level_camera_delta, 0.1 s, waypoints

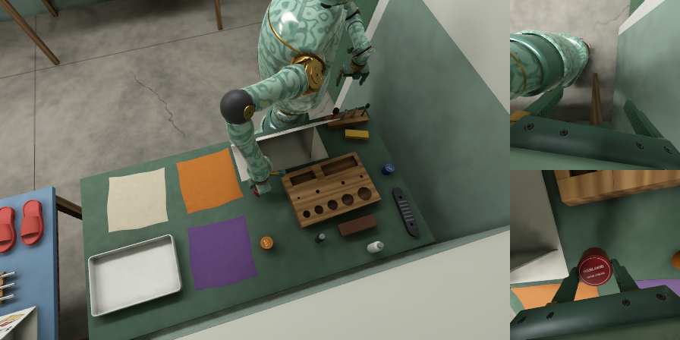R 15 1121 394, 0 100 1, 39 0 -92, 57. L 471 1153 965, 0 100 0, 100 0 5, 110. Base. Camera 2000, 0 92 39, 100 0 0

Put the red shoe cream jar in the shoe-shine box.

R528481489500490499492 L501500500500500500500 B500500500
